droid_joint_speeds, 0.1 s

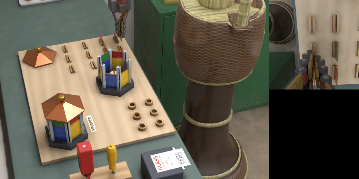R joints 3 9 43 109 0 18 -105, 448 -22 1017, 1 0 -100, 98 21 1, 2. Torso joints 415. Base. Camera 564 1667 2111, -8 -76 -65, -99 11 0

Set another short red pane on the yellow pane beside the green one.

[-0.23, -0.18, -0.18, 0.03, 0.00, 0.34, 0.23, 1.00, 0.000, 0.000, 0.000, 0.00]
